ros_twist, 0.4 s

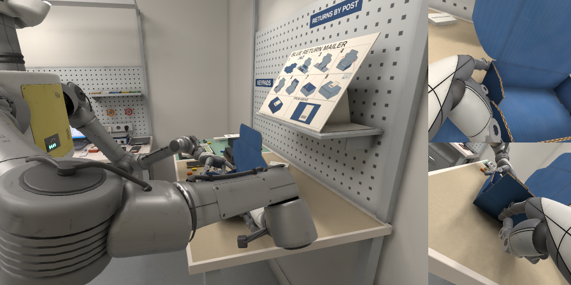R 659 -257 18, 8 33 -94, 5 94 33, 0, tips 27 86 101, 32 120 130, 5 43 70, -11 41 64. L 646 63 33, 0 -82 -57, -99 -6 10, 104, tips 6 31 123, 28 -138 121, 5 -43 69, -7 -78 129. Base. Camera 453 -728 425, 20 94 -28, 98 -21 -2

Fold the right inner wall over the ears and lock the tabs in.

right_twist: {linear: {x: -0.001, y: 0.026, z: 0.106}, angular: {x: -0.12, y: -0.01, z: 0.00}}
right_gripper: {position: 0.000}
right_thumb: {thumb_x: 0.000, thumb_y: 0.000, thumb_z: 0.000}
right_index: {index_x: -0.003, index_y: -0.005, index_z: 0.002}
right_middle: {middle_x: 0.000, middle_y: 0.000, middle_z: 0.000}
right_ring: {ring_x: 0.000, ring_y: 0.000, ring_z: 0.000}
left_twist: {linear: {x: 0.000, y: 0.000, z: 0.000}, angular: {x: 0.00, y: 0.00, z: 0.00}}
left_gripper: {position: 0.091}
left_thumb: {thumb_x: 0.000, thumb_y: 0.000, thumb_z: 0.000}
left_index: {index_x: 0.000, index_y: 0.000, index_z: 0.000}
left_middle: {middle_x: 0.000, middle_y: 0.000, middle_z: 0.000}
left_ring: {ring_x: 0.000, ring_y: -0.008, ring_z: -0.001}
cmd_vel: {linear: {x: 0.000, y: 0.000}, angular: {z: 0.000}}
